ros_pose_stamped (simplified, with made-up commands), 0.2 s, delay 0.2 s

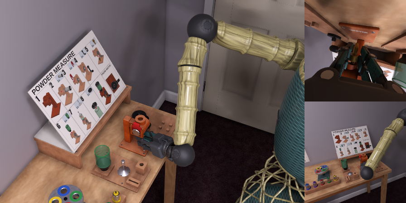R 714 164 58, 79 -48 -38, 52 85 1, 25. Base. Camera 415 1183 1320, 18 -69 -70, -97 -25 0
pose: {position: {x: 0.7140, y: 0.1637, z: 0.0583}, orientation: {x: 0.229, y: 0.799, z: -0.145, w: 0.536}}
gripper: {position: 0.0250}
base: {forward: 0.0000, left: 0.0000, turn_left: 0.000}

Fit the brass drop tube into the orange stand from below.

pose: {position: {x: 0.7135, y: 0.1635, z: 0.0620}, orientation: {x: 0.229, y: 0.799, z: -0.145, w: 0.537}}
gripper: {position: 0.0107}
